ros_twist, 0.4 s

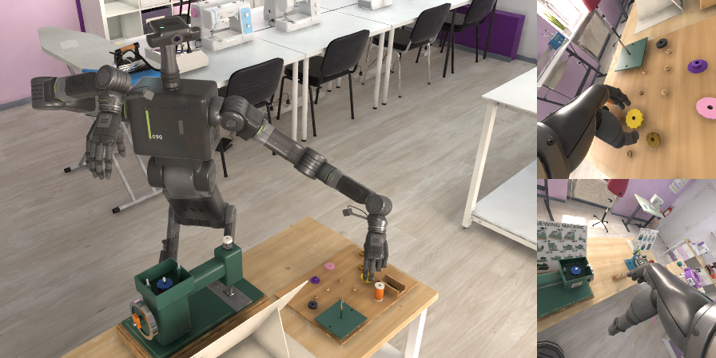R 504 9 537, 0 0 -100, 100 0 0, 96, tips 15 -12 123, 21 106 124, 4 106 125, -13 107 122, -28 104 102. L 258 720 47, 0 0 -100, -100 1 0, 53, tips 14 -13 124, 24 -80 125, 7 -81 125, -10 -41 66, -21 -39 60. Base. Camera 1712 638 1280, -84 -15 -52, -17 99 -1

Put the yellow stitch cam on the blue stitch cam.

right_twist: {linear: {x: 0.000, y: 0.000, z: 0.000}, angular: {x: 0.00, y: 0.00, z: 0.00}}
right_gripper: {position: 0.096}
right_thumb: {thumb_x: 0.000, thumb_y: 0.000, thumb_z: 0.000}
right_index: {index_x: 0.000, index_y: 0.000, index_z: 0.000}
right_middle: {middle_x: 0.000, middle_y: 0.000, middle_z: 0.000}
right_ring: {ring_x: 0.000, ring_y: 0.000, ring_z: 0.000}
right_little: {little_x: 0.000, little_y: 0.000, little_z: 0.000}
left_twist: {linear: {x: 0.003, y: -0.002, z: -0.001}, angular: {x: 0.00, y: 0.00, z: 0.00}}
left_gripper: {position: 0.053}
left_thumb: {thumb_x: 0.000, thumb_y: 0.000, thumb_z: 0.000}
left_index: {index_x: 0.000, index_y: 0.000, index_z: 0.000}
left_middle: {middle_x: 0.000, middle_y: 0.000, middle_z: 0.000}
left_ring: {ring_x: 0.000, ring_y: 0.000, ring_z: 0.000}
left_little: {little_x: 0.000, little_y: 0.000, little_z: 0.000}
cmd_vel: {linear: {x: 0.000, y: 0.000}, angular: {z: 0.000}}
